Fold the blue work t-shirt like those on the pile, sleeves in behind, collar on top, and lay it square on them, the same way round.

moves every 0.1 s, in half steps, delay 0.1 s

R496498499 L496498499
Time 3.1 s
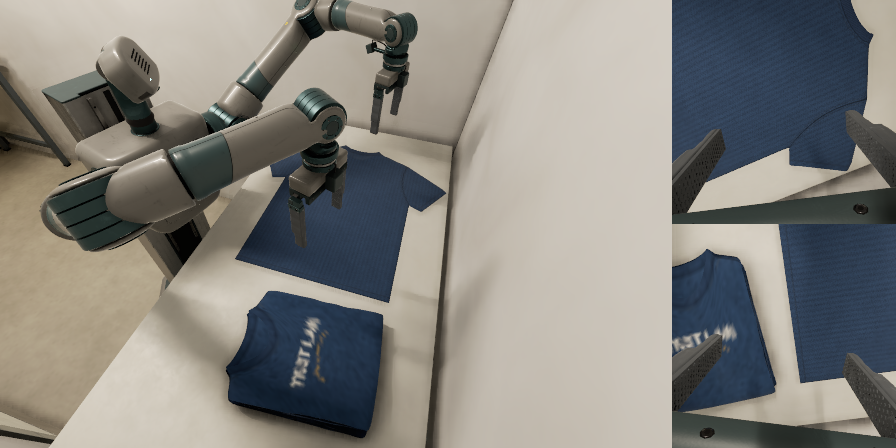C550 R498633364500600500556500583128e424580324 L547637476500600500555500583128e485579534

E490498
E466494
E433488
E400483
E377478
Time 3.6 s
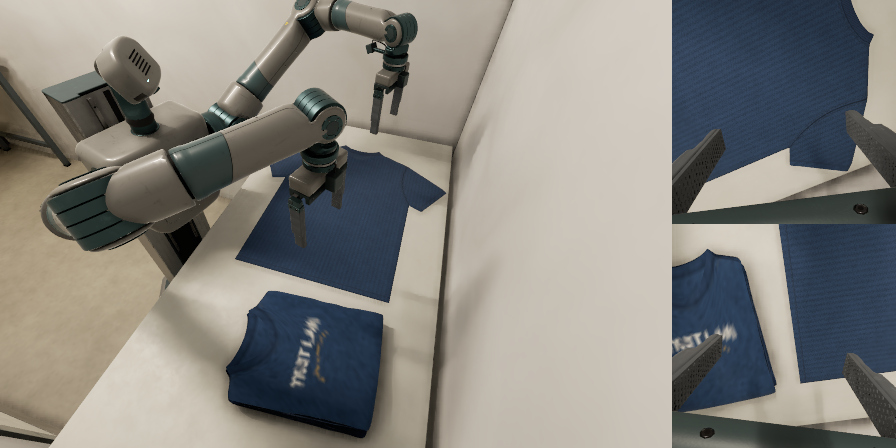C550 R498633364500600500556500583128e424580324 L547637476500600500555500583128e485579534

E369477
E377478
E400482
E435489
hold
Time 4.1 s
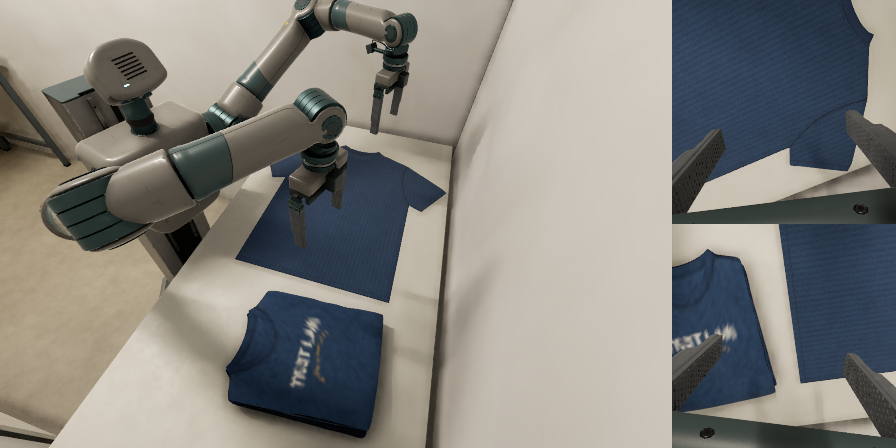C550 R498633364500600500556500583128e424580324 L547637476500600500555500583128e485579534

hold
hold
hold
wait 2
R504508499500506500492 L504506502500506500492
R511518498500512500483 L511514502500512500484
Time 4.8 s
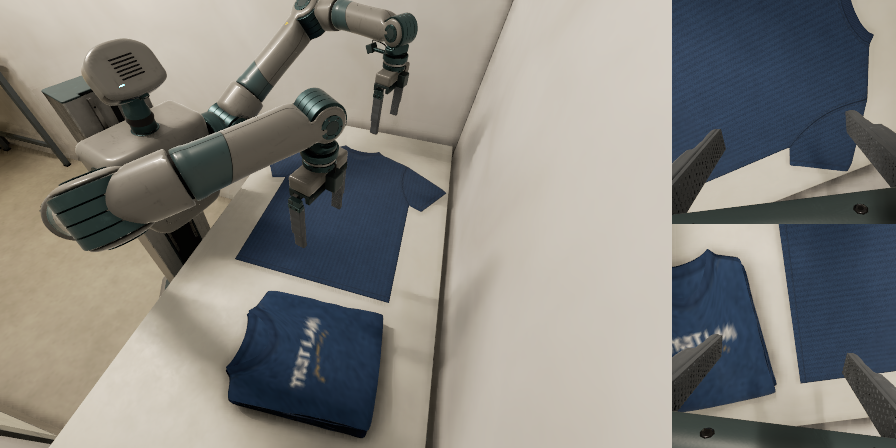C550 R498633364500600500556500583128e424580324 L547637476500600500555500583128e485579534

R518528498500518500500 L517526503500516500500
R521534498500520500492 L522532505500520500493
R525538498500522500500 L525536505500524500500
R528542498499526498491 L528538506499526498492
R529548497499528498500 L530542506499530498500
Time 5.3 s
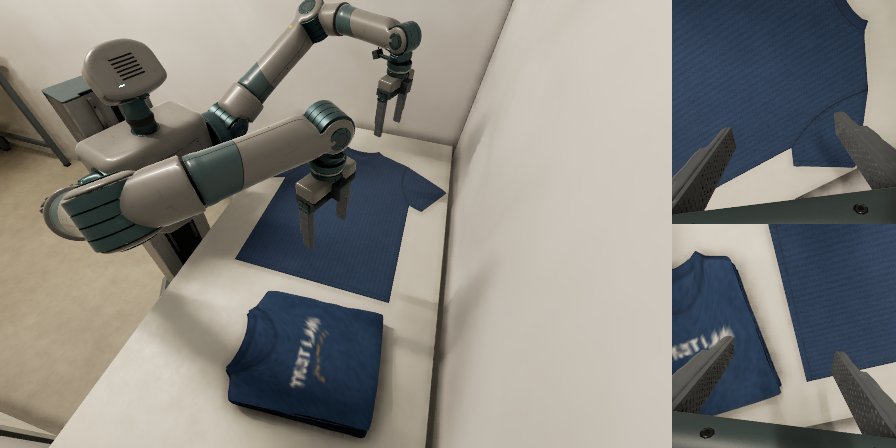C550 R502639364499600500565500576103e427583325 L552642477499600500565501576105e488582534

R532552498501532497492 L533546507499532498492
R534554497502534499500 L536550507502534499500
R538558496500536500492 L538554506502534499492
R541560497500536500500 L540556507502536499500
R541562497499538498491e535534525 L542558508499538498492
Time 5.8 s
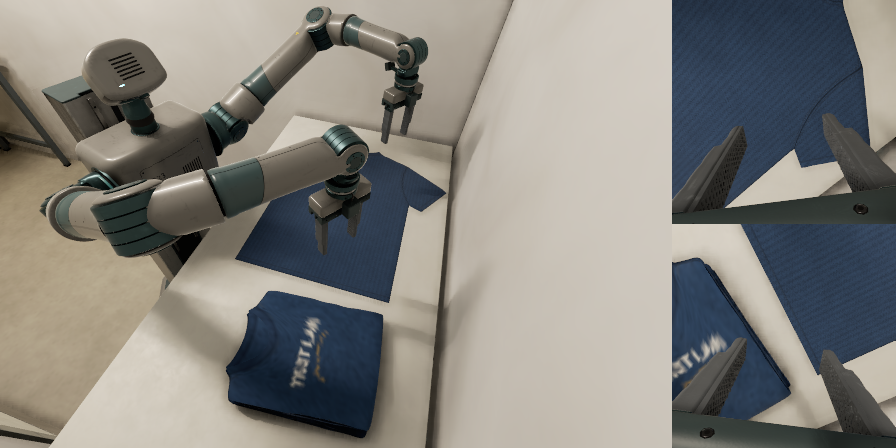C550 R510650363500600500581500559078e432588328 L559653478499600500581500559081e494588533

R541564497499538498500e535534527 L542560508499540498500
R543564496499540498492 L543562507499540498493
R543564496499540498500 L543562507499540498500
R544566495501540497491 L546562508499540498492
R543566496501540497500 L544560509499540498500
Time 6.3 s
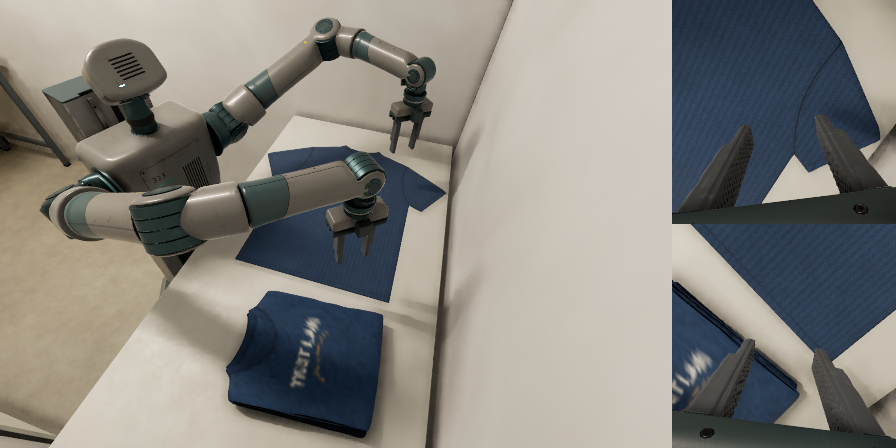C550 R520664362499600500594501534061e439596333 L569666480499600500594501534066e500595530

R543564496499538498492 L543560510501538497492
R541562497499538498500 L542558508501538497500
R539562498499536498500 L540556507501536497500
R538558499500536500500 L539554508500536500500
R536556496500534500500 L536550507500534500500
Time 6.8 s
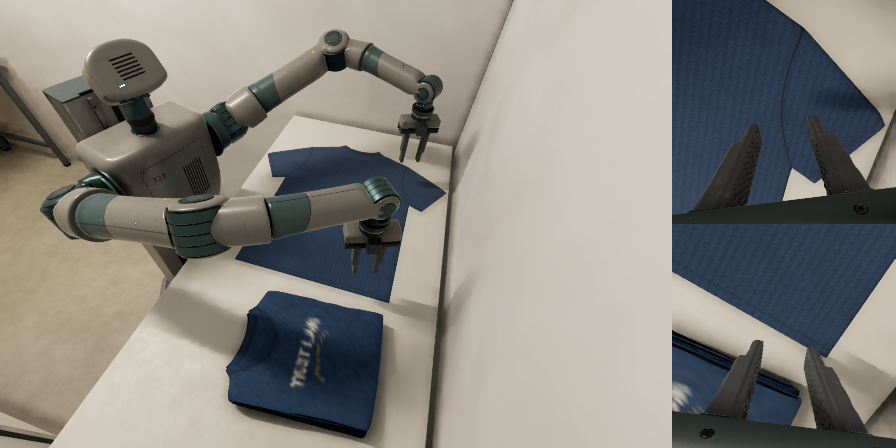C550 R529678362500600500600500506044e447606339 L579679482500600500600500506050e506602526

R534552497499532498500 L535546506499532498500
R529548497499528498500 L530544506501530497500
R527542497499526498500 L528538506501526497500
R523538499499524498500 L525534505501524497500
R522534497499522498500 L522532505499522498500
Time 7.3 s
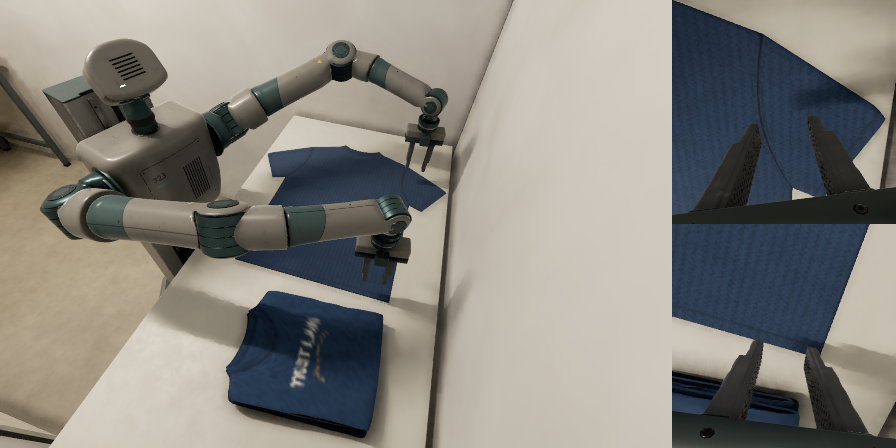C550 R537690361499600500599501483044e453617346 L586690483500600500598500482050e511607521

R518528498499518498500 L519526504500518500500
R511518498 L511516502500512500500
hold
hold
hold
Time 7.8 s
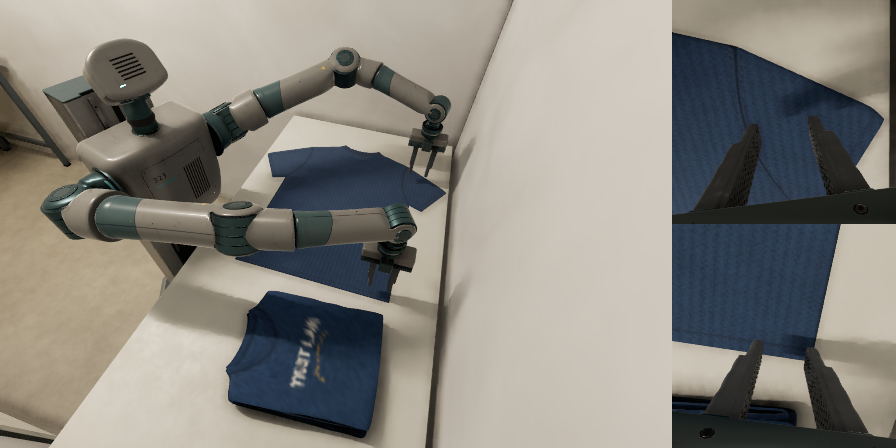C550 R541695361500600500596500472044e456624353 L591695484499600500596501471050e513611518

hold
R496498501 L497498499
hold
R494498502502502499500
R490496499 L494494499
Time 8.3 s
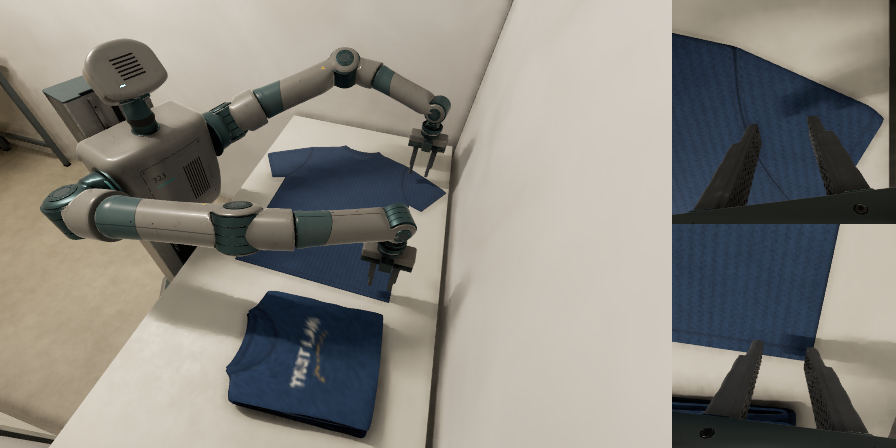C550 R541695361500600499596500472044e456624353 L591695484500600500596500471050e513611518

hold
R490496499500500500500 L494494499
hold
hold
R496502498 L504500495
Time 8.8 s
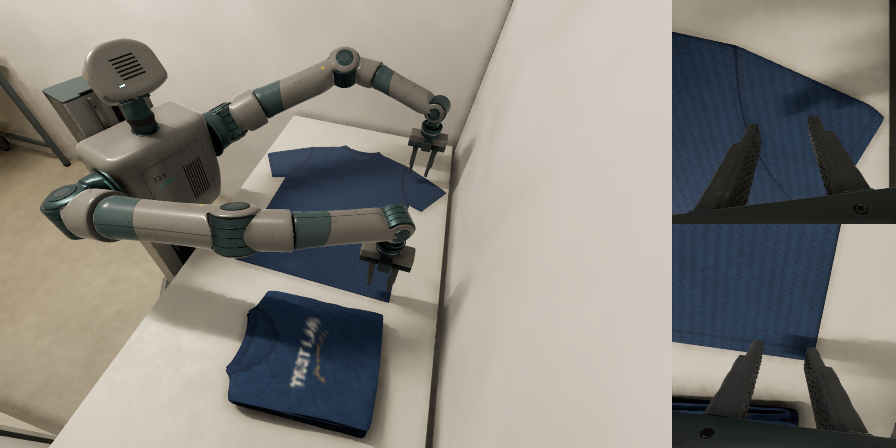C550 R541695361500600500596500471044e455623351 L590695484500600500596500471050e513611518

R498508497 L511504491
R498516494 L520508487
R500520493 L523512485
R500524493 L524518486
R501526494 L523522485
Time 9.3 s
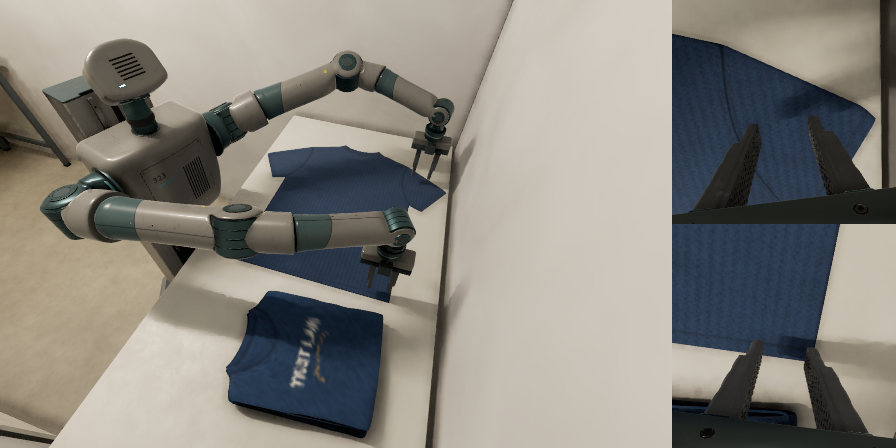C550 R541698360500600500596500471044e456625352 L594697482499600500596501471050e515612514

R501526494 L521526488
R499526496 L515528490
R498526497 L511528491
R496526498 L507528493e510516472
R496520498 L504526495e510512472
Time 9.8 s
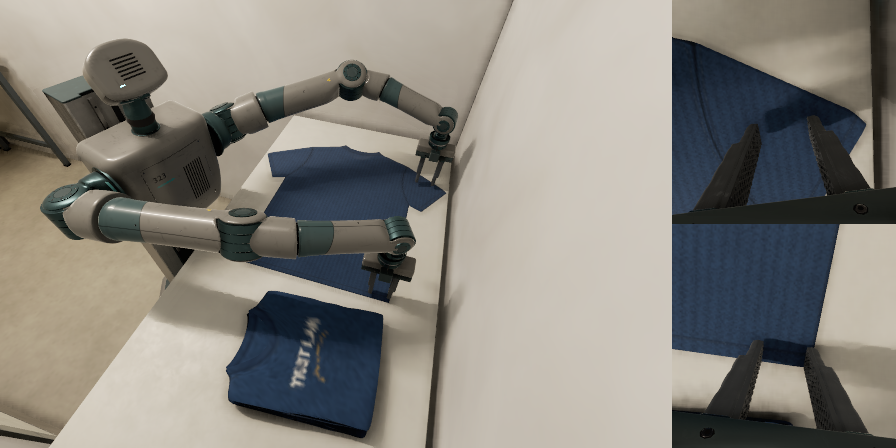C550 R542704359500600500596500471044e457630353 L598703479499600500596501471050e519617507

R494516499 L501520497e508506476
R494510499 L499512498e507508481
Le506508487
hold
hold
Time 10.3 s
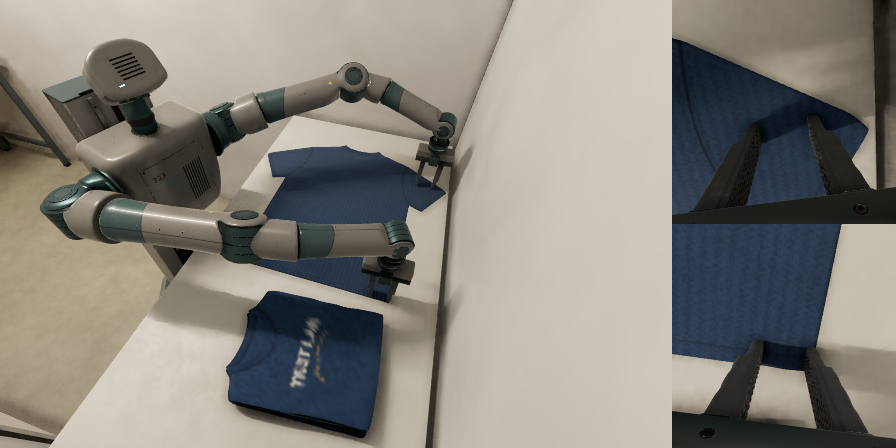C550 R543707359500600500596500471044e457632354 L599707479500600500596500471050e520617504

L497500499
R494502499 L497502499
R494504499
L496504501
hold
R496506501
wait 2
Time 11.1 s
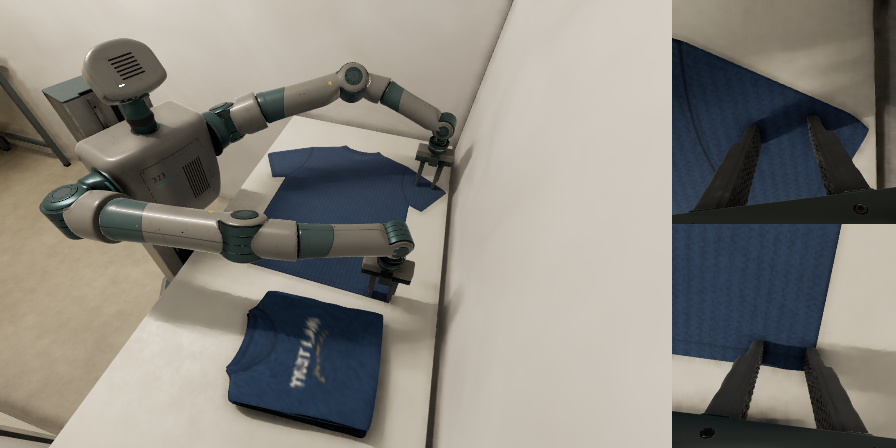C550 R543707359500600500596500471044e457633354 L599707479500600500596500471050e520617504

hold
R491504501500500500492 L494504502500500500490
R488504501500500500490 L489504502500500500490
R487504502500500500494 L488502503500500500494
R487504502500500500490 L486502504500500500490
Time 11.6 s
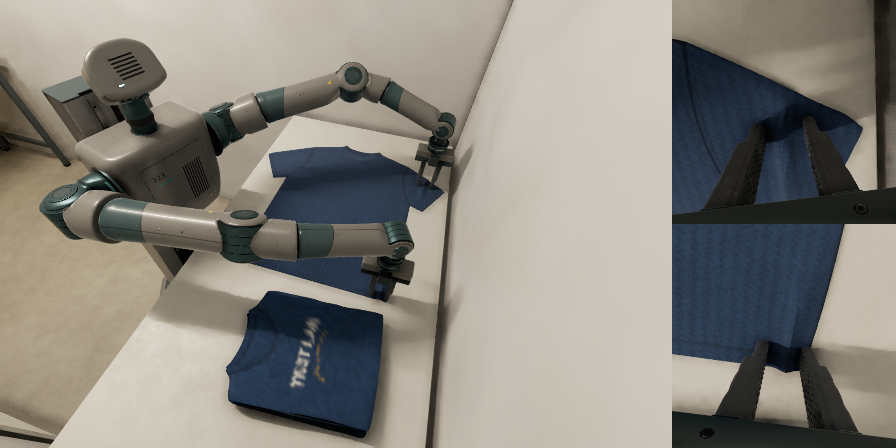C550 R542707359500600500596500471034e457632354 L599707479500600500596500471040e520617505

R485504503 L486504504500500500493e498496501
R486504504500500500494 L486504504500500500490
R486504504 L486504504
R488504503502500499493 L486504504501500502493
R486504504 L484504505
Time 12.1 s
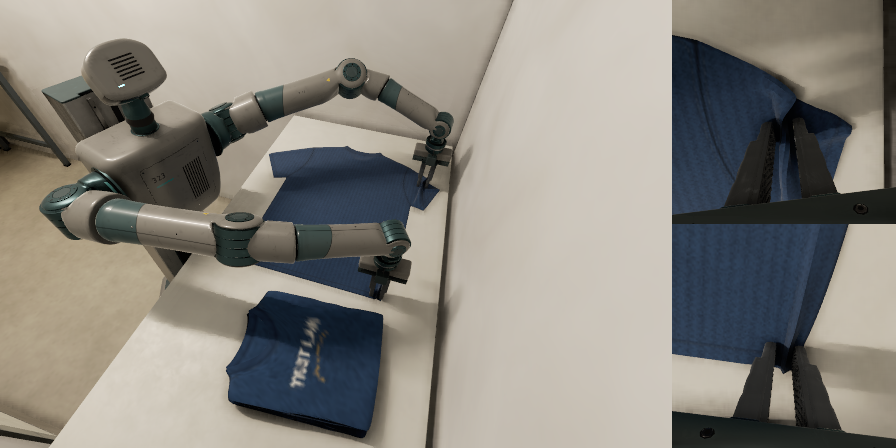C550 R540707359500600499596500471018e456630350 L597707479501600499596499471020e519615507

R485506503500500500496 L484504505501500502495
R485506503 L483504504
R488506503 L486504504500500500495
R489506502 L488502503
R489506502 L489504502
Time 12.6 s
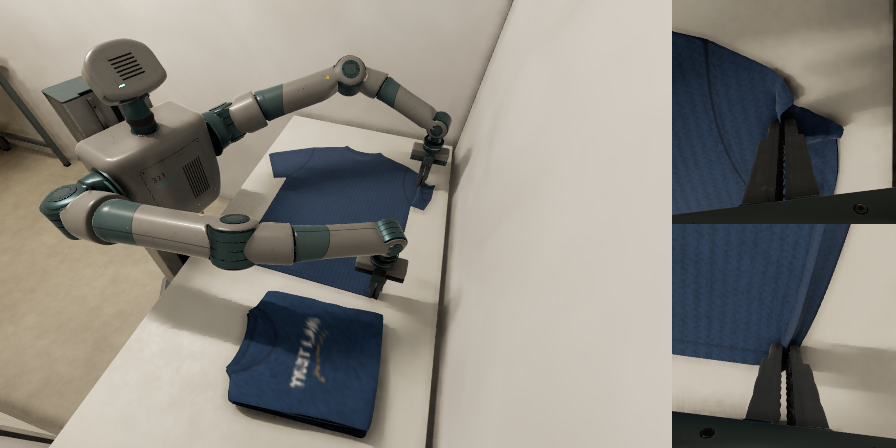C550 R538707360500600499596500471006e455627346 L594707480500600499596500471004e518614509

hold
L492504503
hold
hold
hold
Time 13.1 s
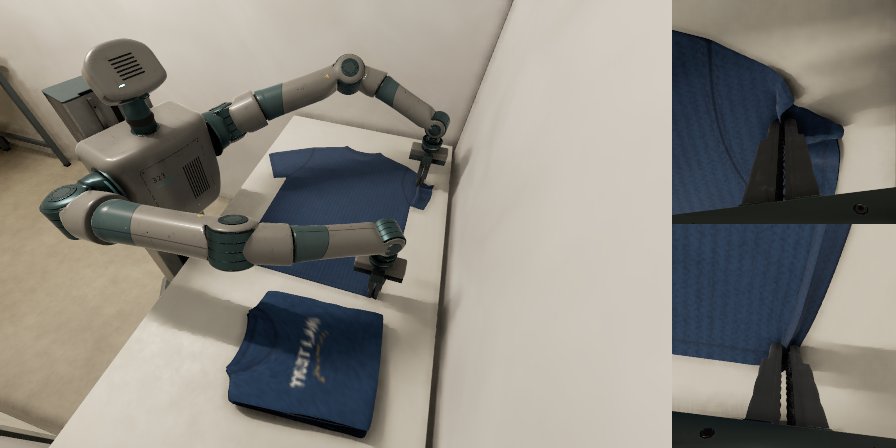C550 R538707360500600499596500471006e454627345 L593707480500600499596499471004e517613510

R494500502502498499500 L494494502
R494496502501498497500e499492498 L492486503501500497500
R491490501499500496500 L489476502
R489484502 L487466502499500496500
R487480502498500494500 L482458505498498494500
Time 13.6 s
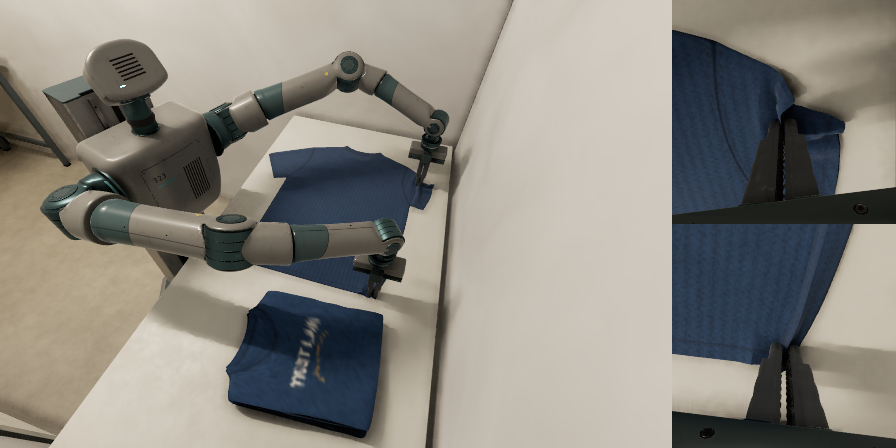C550 R537706360501600499596498471006e453625344 L593705481501600499596499470004e516612512

R488476503498500494500 L477456505498498494500
R487476502498500494500 L474454508498500494500
R483476504498500494500 L469452508498500494500
R482476502498500489500 L463450510497500492500
R477476505497500488500 L454446511496500491500
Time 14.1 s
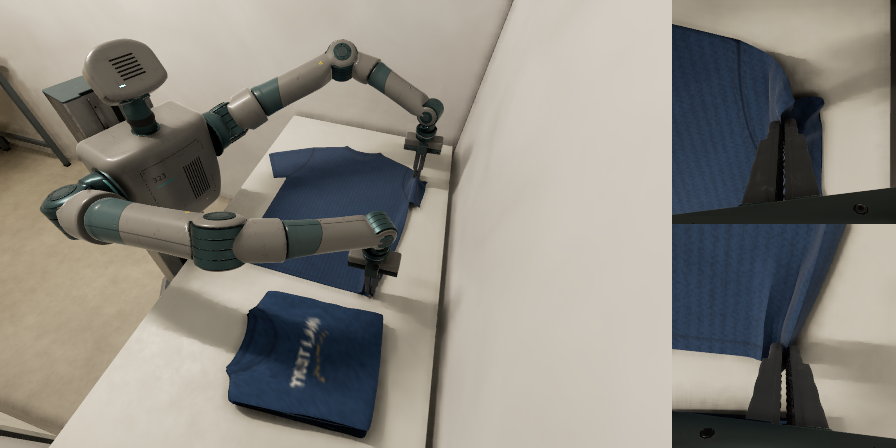C550 R535702361506600498596494471006e451618340 L588696482506600498595494471004e511606520

R473474506497500488500 L445442515497500488500
R469474508497500488500 L436440519496500486500
R468476509496500486500 L428446521496500486500
R466480510496500486500 L425454521496500486500
R467486508497500485500 L425470521497500488500
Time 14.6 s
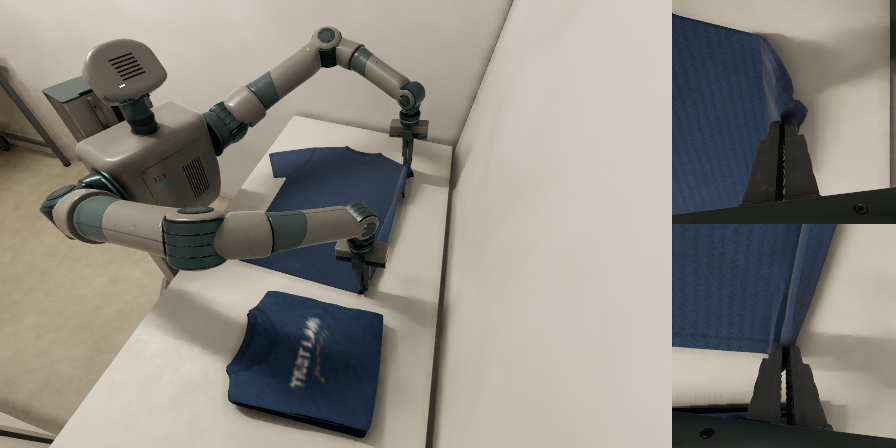C550 R530697363515599495594484471006e445608333 L576685486516599495594483471004e499603537

R469490508497500485500 L428482521497500488500
R473494506497500485500 L431494519496500486500
R474496508496500486500 L436498519496500486500e456602575
R476498507497500488500 L445502515497500488500e470628560
R479500504498500489500 L453502512498500489500e488658539
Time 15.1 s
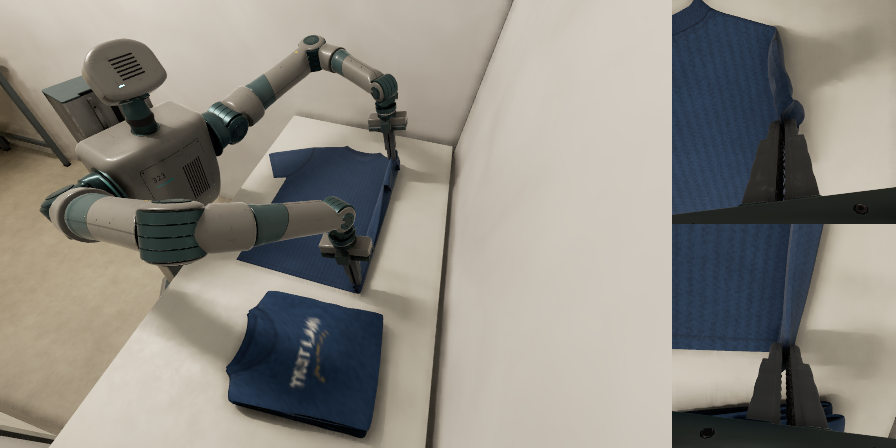C550 R524696364526596492592473472006e439599329 L562682490526596491592472472004e486615556

R481500503498500489500 L461504509499500491500e501688516
R482502502496500491500e493478507 L459506508499500491500e505692497
R482502505496500491500e493478512 L457510511499498491500
R482500505497500492500e495480511 L458510516499498491500
R482500505497500492500 L461510517500498493500e481586496
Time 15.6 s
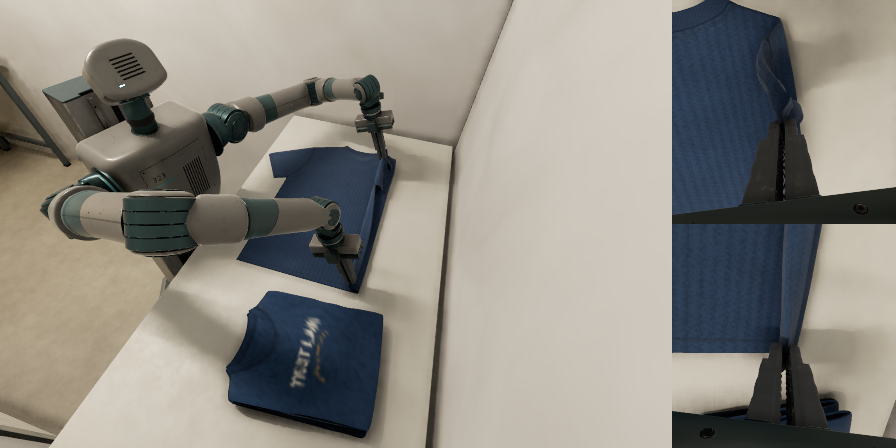C550 R521696365533594489590465473006e436593330 L554683491533594489589465472004e485654560

R488500503 L473506513e484546501
L484504508e489518505
hold
L496498501500500500500
hold
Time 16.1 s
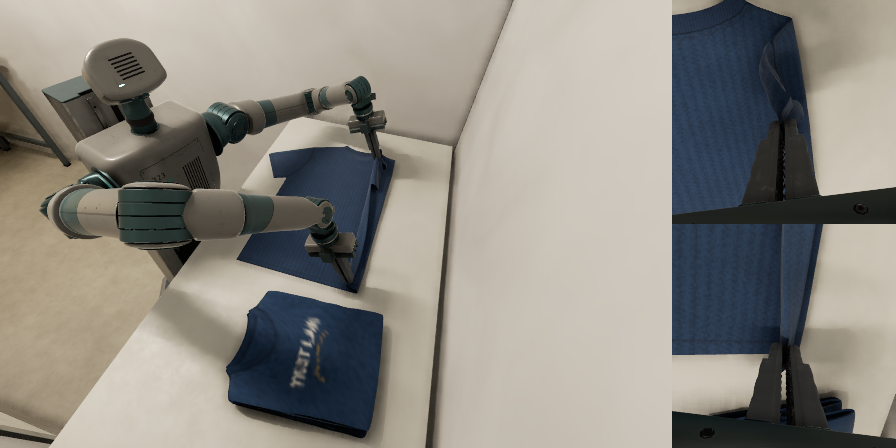C550 R519697366536593489589463473006e435590331 L550685494536593489589463473004e482665559

R496498501502500499500
L497498499
hold
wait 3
R501498497
hold
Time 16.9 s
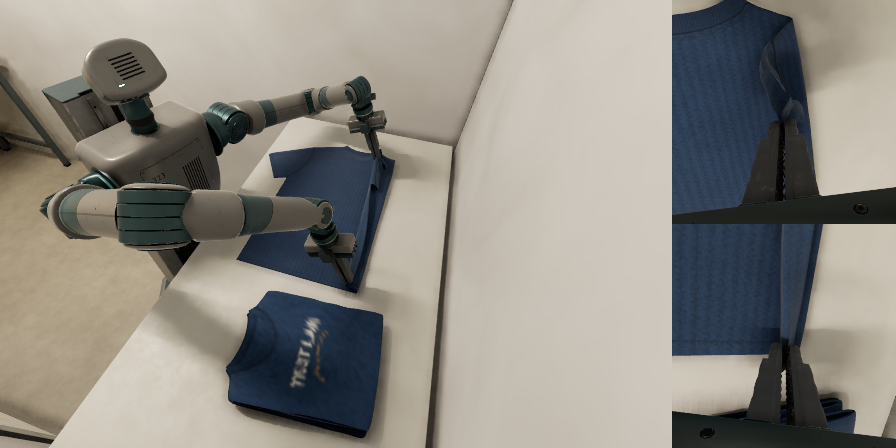C550 R519697366536593489589462473006e435590330 L550685494536593489589463473004e482665560

hold
hold
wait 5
Re508500504 L497498499e497500499
R497500499 Le498502497
Re511494505 Le494498499
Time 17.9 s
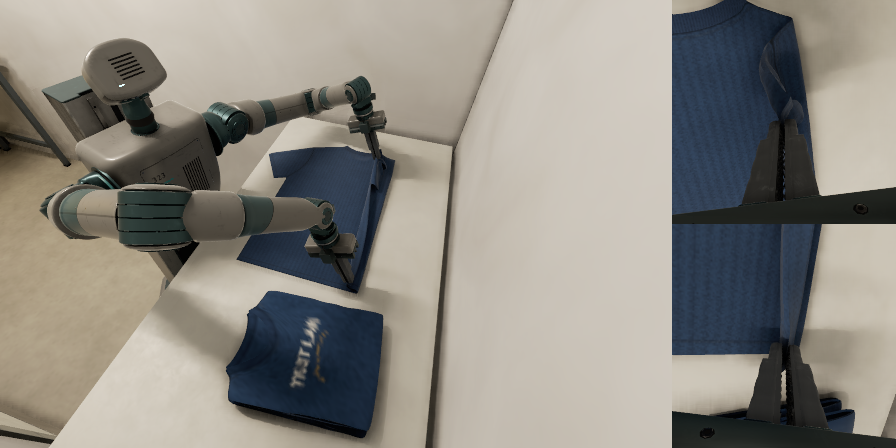C550 R520697366536593489589463473006e435591330 L550685494536593489589463473004e482665560

Re512494504 L497500499e492496498
Re515490504 Le490494499
Re515488504 Le489494498
Re518488505 Le489492498
Re518486505 Le486490497
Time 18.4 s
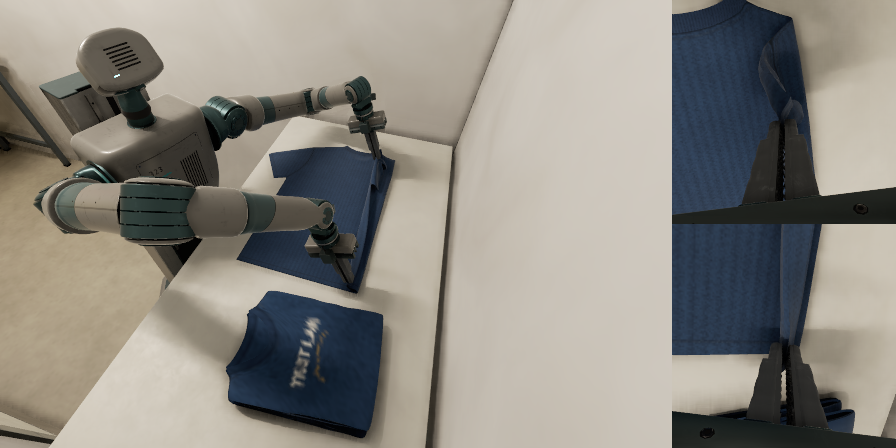C550 R520697366536593489589463473006e437588331 L550685494536593489589463473004e481664559

Re519484507 Le484488498
Re519484507 Le483486497
Re521484506 Le483484497
Re521484506 Le482482498
Re521484506 Le481480496
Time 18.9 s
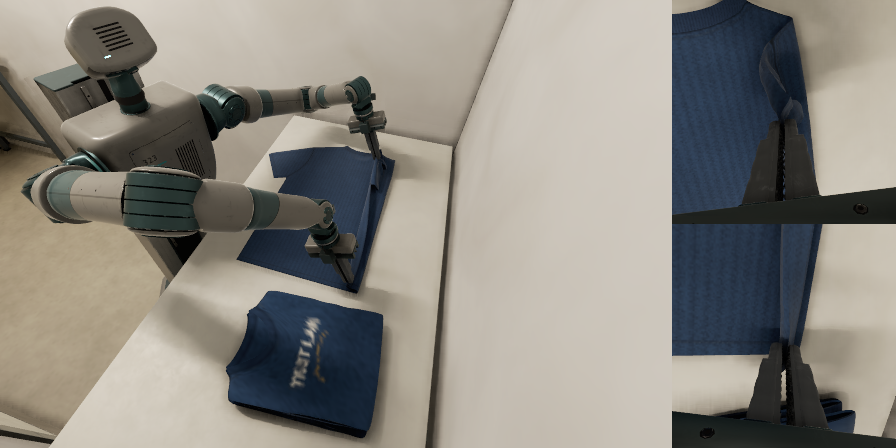C550 R519697366536593489589463473006e440583332 L550685494535593489589463473004e478662559

Re521486506 Le481480496
Re519486507 Le481478496
Re519488507 Le481478496
Re517486508 Le481476496
Re517488508 Le481474496
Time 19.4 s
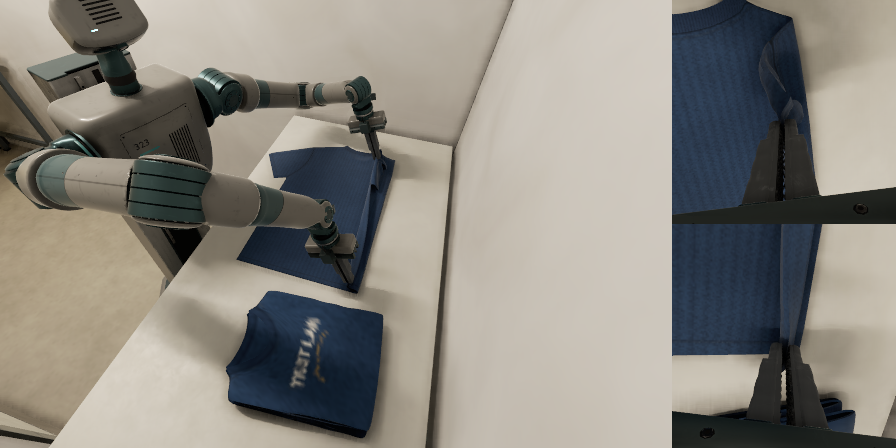C550 R520697366536593489589463473006e444579332 L550685493535593489589463473004e473657558

Re517488508 Le481474496
Re516490506 Le481474496
Re516490506 Le482474495
Re514492507 L497496499e482472495
Re513492506 Le485476496
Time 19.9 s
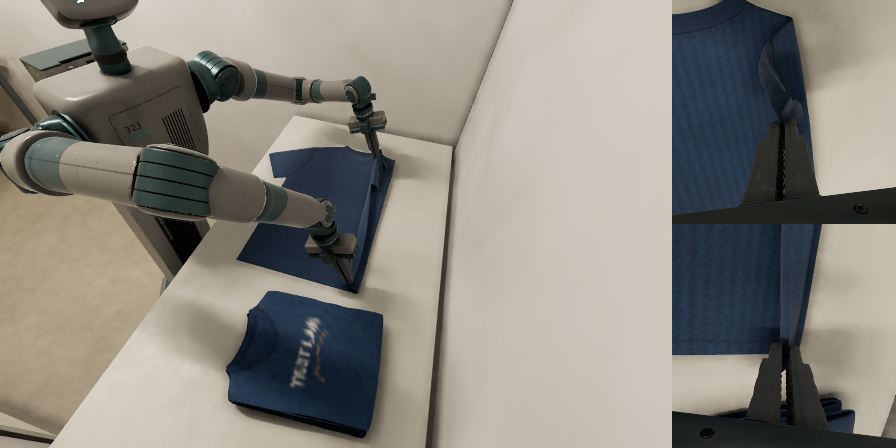C550 R520697366536593489589463473006e447576333 L550685494535593489589463473004e469652557

R497496499e511494505 Le487478494
Re508496504 Le489482495
Re508496504 Le491484497
L497494499
Re505500504 Le496490498
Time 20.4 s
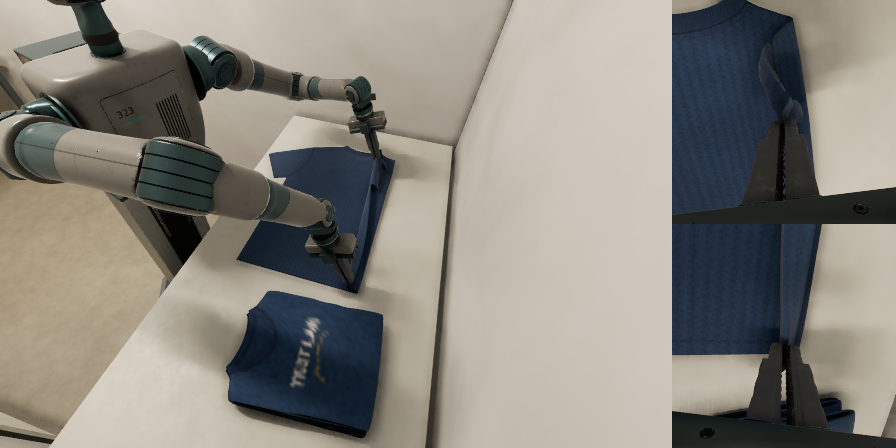C550 R520697366536593489589463473006e449574334 L550685494535593489589463473004e466647556

hold
hold
hold
hold
hold
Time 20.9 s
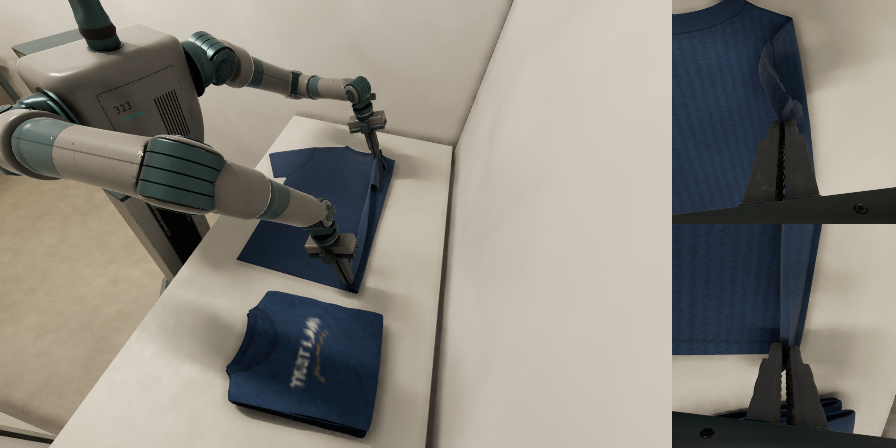C550 R520697366536593489589463473006e449573334 L550685494536593489589463473004e466646556

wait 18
R493498500499500498500e499506496 L489502502499500498500
R489500502498500497500e497512488 L480508506499500496500
R483502504e495518482 L469514508498500494500
R482504505498500494500e495522482 L465518509498500494500
R481506503497500492500e494524480 L462522511498500494500
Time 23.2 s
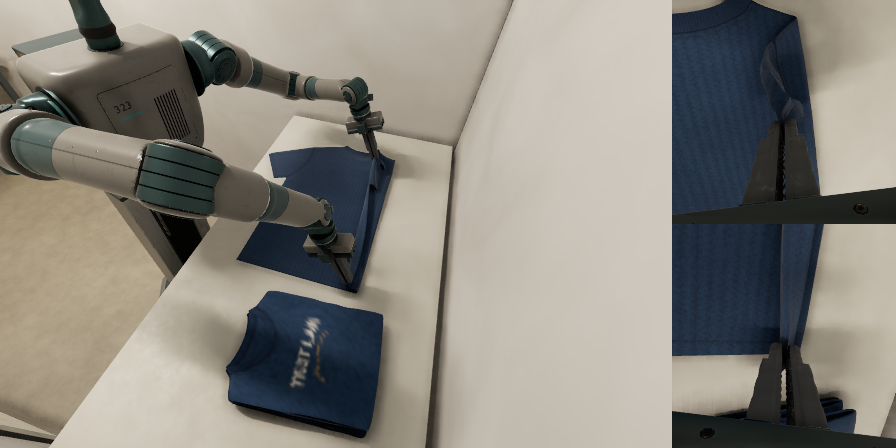C550 R519697366537592489588461473006e449575333 L548686494537592488588461473004e462647557

R480506506497500492500e494526480 L460526512497500492500
R479508504497500492500e492534474 L460528512499500491500
R479508504499500491500e492532477 L460532512499500491500
R479508504499500491500e492534477 L463532510499500491500
R480510506499500491500e491540475 L465532509497500492500
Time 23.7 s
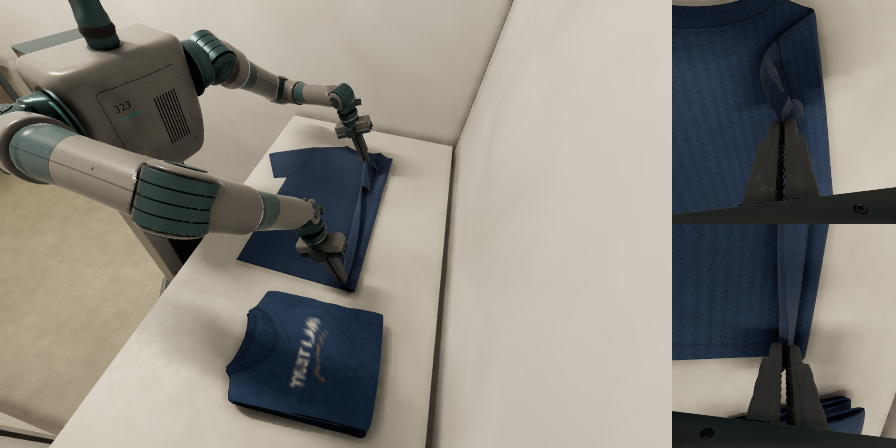C550 R515699367542590487586456474006e447580328 L540692497542590487586456473004e449653559

R483506504497500492500e491536479 L469528508497498492500
R486508504497500492500e492538481 L473528506497500492500e447522496
R489506502497500492500e492538481 L477524505498500494500
R489502502e491532482 L483518504498500494500e463508495
L488512503e478508495
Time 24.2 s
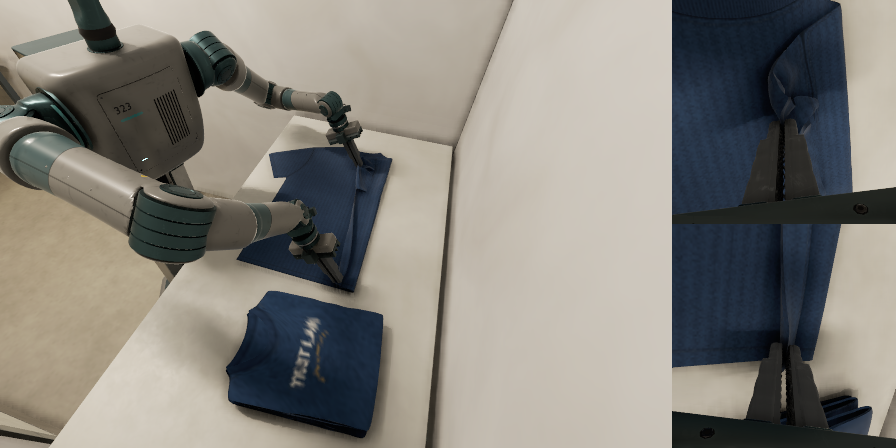C550 R512701368547587486584451475006e445587323 L534699498546587485584451474004e437658558

hold
hold
L497498499
hold
hold
hold
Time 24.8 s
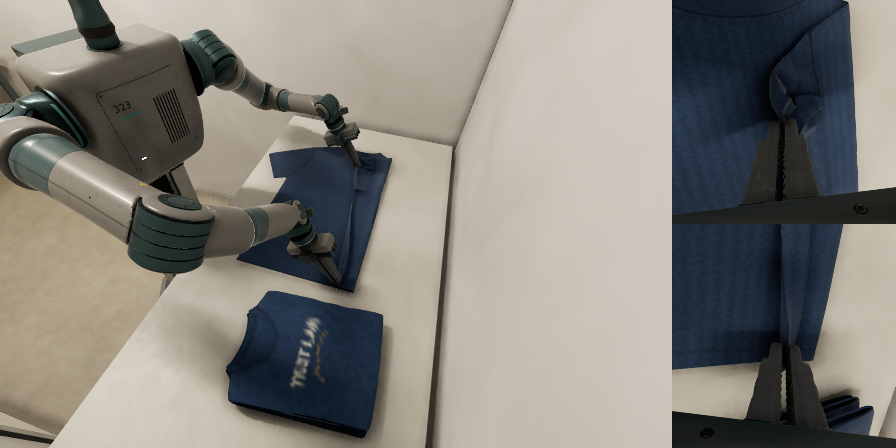C550 R511701368548587485583450475006e444590321 L533701499548587485583450475004e433659558

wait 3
R497498499500500500504 L497496499500500500510
L497496499500500500508
hold
hold
R497498499499500498510 L497498499502500499511
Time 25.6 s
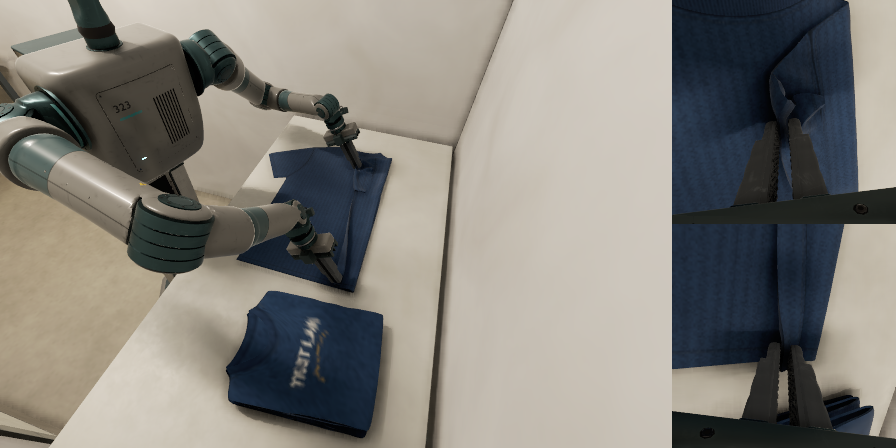C550 R511701368547587485583450475010e444590321 L533701499547587485583450475012e433659558

R496498501
R494496502500500500510 L496496501500500500516
R491496501 L491494501
R485494503500500500510 L486494504499500498511
R477494505 L477492505
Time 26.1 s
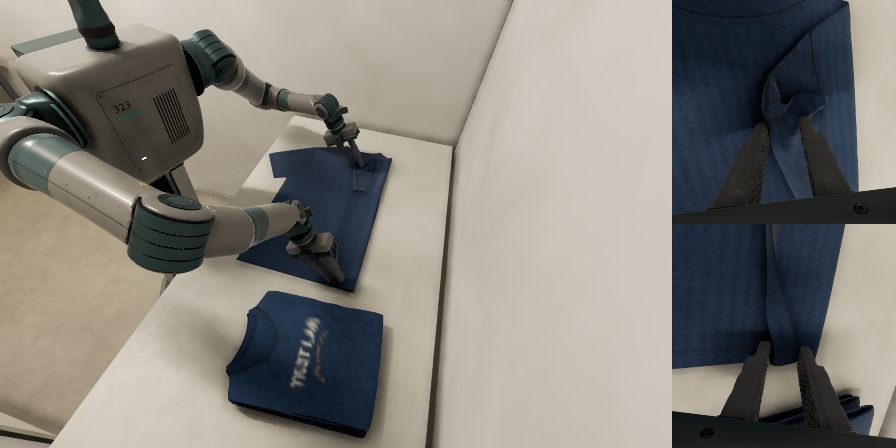C550 R510701368548587485583450475040e444590321 L532700499548587485583450475044e433659558

R469492508 L471490507
R465490509 L468486509500500500500
R462488511501500502500 L465484509502500503500
R460484512503500505500 L465482509503500508500
R459478510504500509500 L467476508502500511500
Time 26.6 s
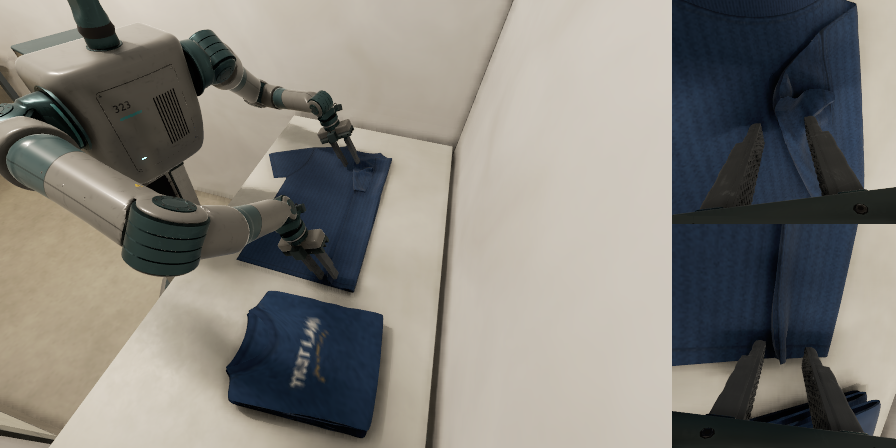C550 R504700370547587485583450475040e443589320 L527698501547587485583450475044e428657560

R457472512504500514500 L467472505504500514500
R457466512504500517500e497452499 L467464505505500516500
R457458512505500518500e497446502 L466456503505500516500
R463462510504500514500e494454499 L471460503504500514500
hold
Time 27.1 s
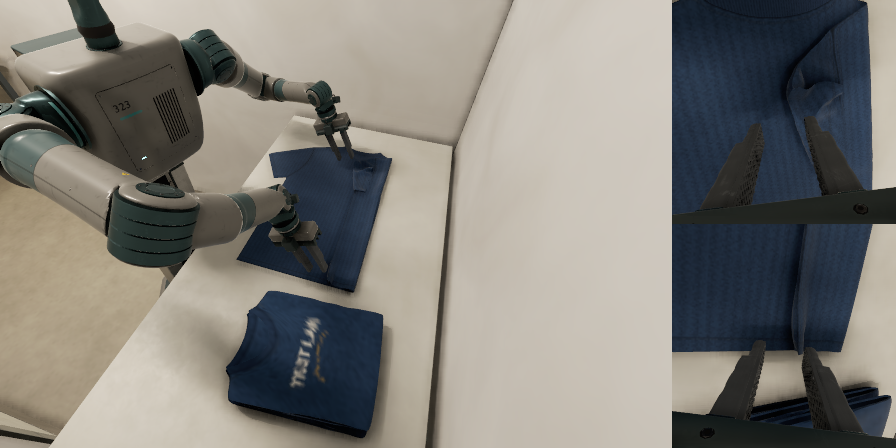C550 R496693373538592488588460474040e442582319 L520692502539591488588460473044e431652563

R487488502
hold
hold
hold
B499500500
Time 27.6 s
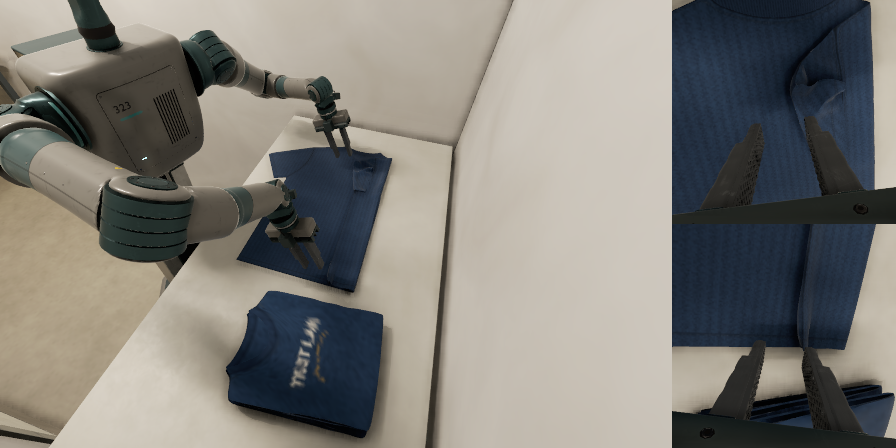C550 R494691373536593489589462473040e442578318 L519690502536593489589462473044e434650565

B491497500
B477493500
B463489500
B453486500
B448485500
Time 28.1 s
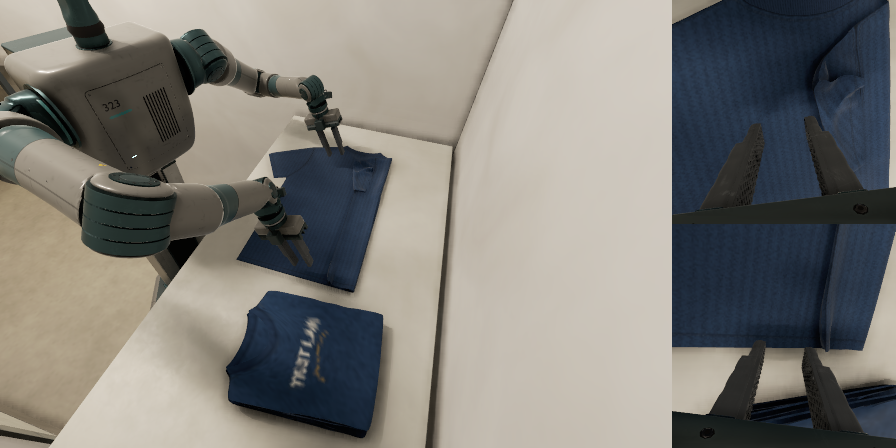C550 R483691377536593489589462473040e433578321 L508690505536593489589463473044e425650567

B451486500
B461488500
B475492500
B490497500
hold
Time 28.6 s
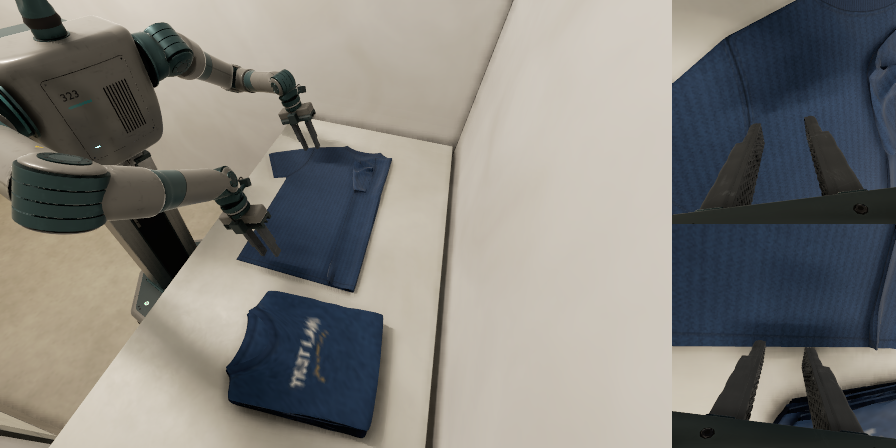C550 R461691383537592489588462473040e410578328 L486689512536592489588462473044e403650574

hold
hold
hold
hold
hold
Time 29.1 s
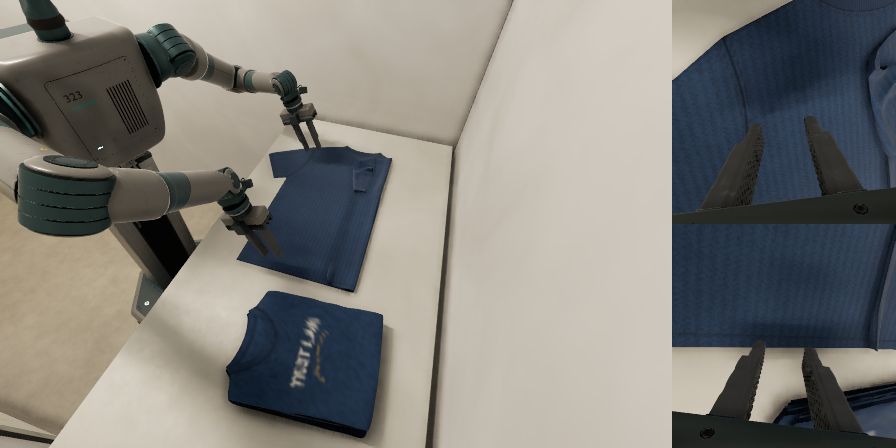C550 R462691383536593489589462473040e410578328 L487690512536593489589462473044e402650574

hold
hold
hold
hold
R496498501
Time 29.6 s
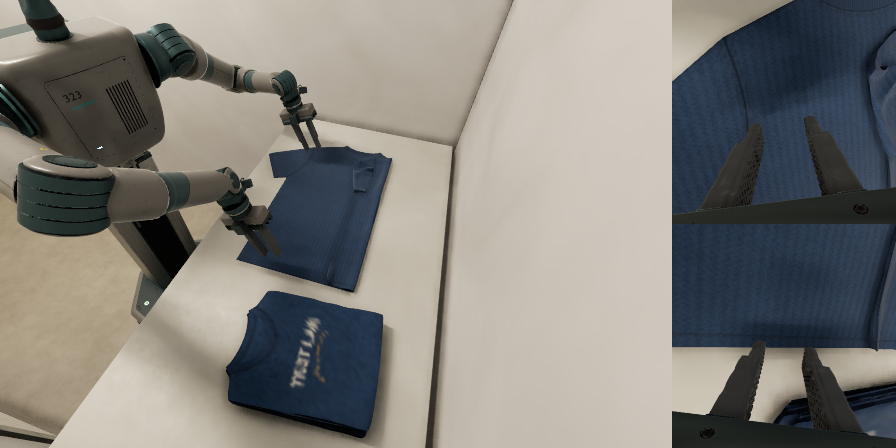C550 R462691383536593489589462473040e410578328 L487690512536593489589462473044e402650574

R488498503501500502500 L485498503502500503500
R479500504502500506500 L470498505503500508500
R467500508504500509500 L455498508502500511500
R461500509503500512500 L443500509504500514500
R453500512504500514500 L434500513505500516500
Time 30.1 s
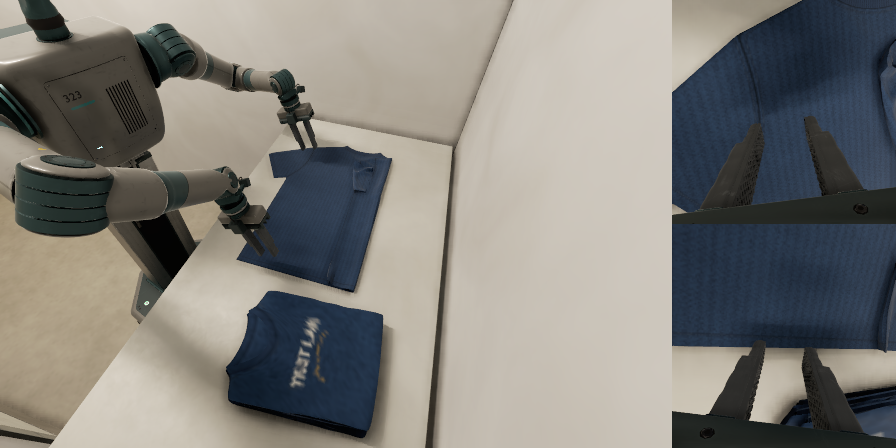C550 R459691384533594490590466473040e410578328 L483690513532594490590466473044e401649575

R449500514504500517500 L430500513505500518500
R448502515505498518500e499492498 L425502516506498520500
R448504515506498520500e500492500 L422504516507498522500
R448506515507500517500e500496500 L422504516507500522500e484488508
R449508514507500517500 L422508516507500522500e484492508
